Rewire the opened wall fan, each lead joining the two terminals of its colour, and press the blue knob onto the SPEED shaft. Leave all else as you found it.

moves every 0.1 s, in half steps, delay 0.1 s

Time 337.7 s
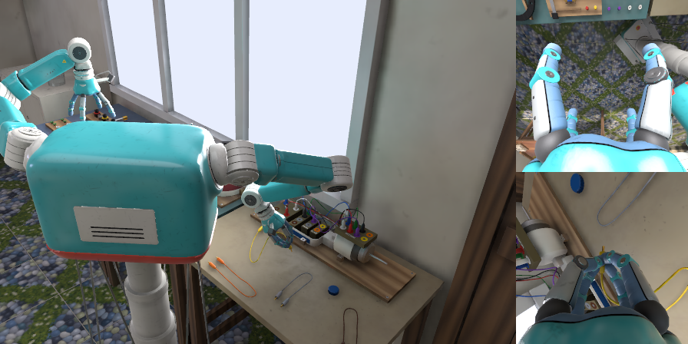C530 R533733539557582490447545572002t500499621i506500623m500514620r487500620e561655519 L361641592500600500600500495126t500573623i573500623m500427623r427500623e304620561

R548482555559536499500
R548482555560536501500
R549486556560536504500
R551490560560534507500
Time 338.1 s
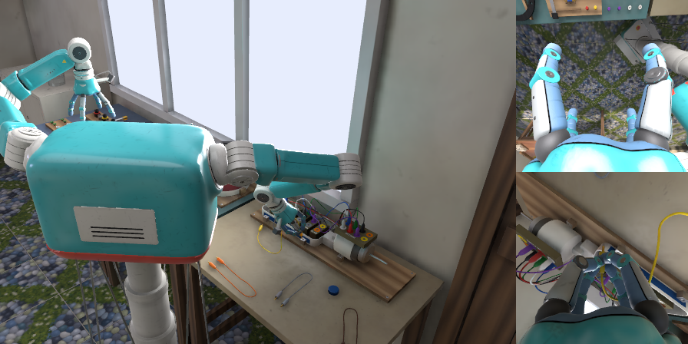C530 R543730552556582511470507595002t500499621i506500623m500514620r487500620e565649512 L361641592500600500600500495126t500573623i573500623m500427623r427500623e304620561

R556494567559534511500
R562500569558534516500
R564512566551528515500t500522482i467500469m500471478r528500479
R565522559538522511500t500525478i464500463m500468473r531500474
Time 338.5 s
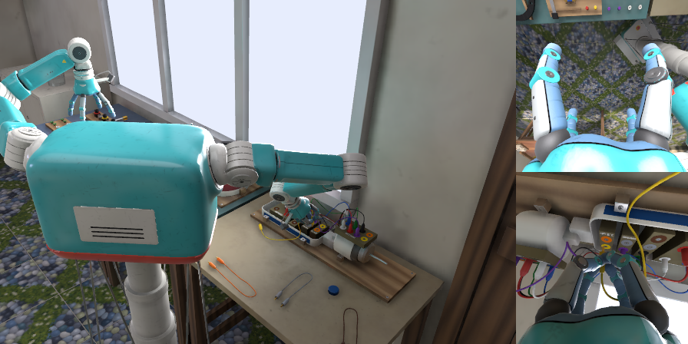C530 R556731567554578532495466594002t500499621i506500623m500514620r487500620e567647506 L361641592500600500600500495126t500573623i573500623m500427623r427500623e304620561

R548524542520512507500t500527475i462500458m500465469r534500470
R531518522509504502500t500528473i461500455m500464466r535500467
R513508509t500526476i462500459m500466470r533500470
Rt500522482i467500469m500471478r527500478
